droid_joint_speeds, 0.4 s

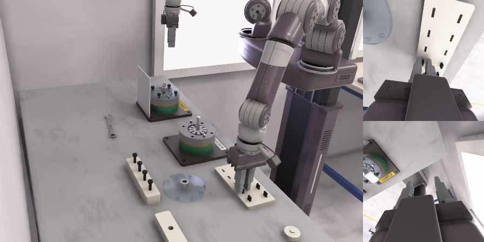R joints 33 16 19 111 0 33 -14, 348 -378 1053, 0 0 -100, -33 -94 0, 56. L joints 29 49 29 73 0 28 -119, 451 404 884, 0 0 -100, -100 1 0, 14. Torso joints 801. Base. Camera 978 1084 1527, -38 -79 -47, -91 41 6

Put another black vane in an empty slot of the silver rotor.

[0.00, 0.00, 0.00, 0.00, 0.00, 0.00, 0.00, 0.40, 0.00, 0.01, -0.01, -0.01, 0.00, 0.01, 0.00, 1.00, 0.000, 0.000, 0.000, 0.000]
